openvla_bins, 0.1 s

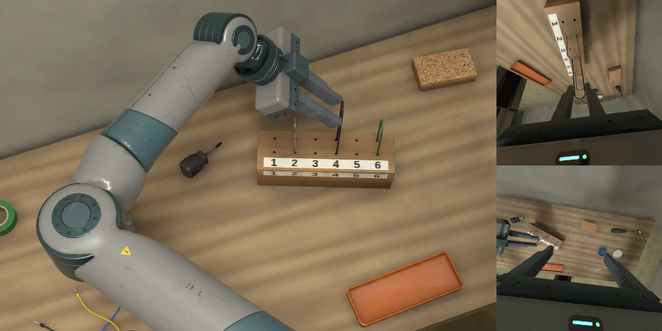R 320 -296 1166, 3 42 91, 95 -30 11, 128. L 136 -89 1330, 65 34 68, 5 -91 41, 29. Camera 1381, -3 -42 -91

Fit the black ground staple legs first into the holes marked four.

128 128 128 128 128 128 255 128 128 129 128 128 128 48
